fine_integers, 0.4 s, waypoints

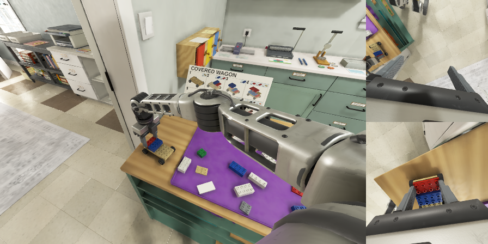R 575 -71 55, 0 0 -100, 53 -85 0, 56. L 360 291 421, 0 0 -100, 0 100 0, 110. Base. Head -24 42. Camera 118 -34 559, 68 -30 -67, -41 -91 0
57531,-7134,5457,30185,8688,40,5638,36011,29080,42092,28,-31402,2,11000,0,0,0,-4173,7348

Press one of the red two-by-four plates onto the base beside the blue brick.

57584,-7053,5929,30189,8693,48,4633,35914,29087,42208,21,-31419,6,11000,7,1,0,-4170,7343
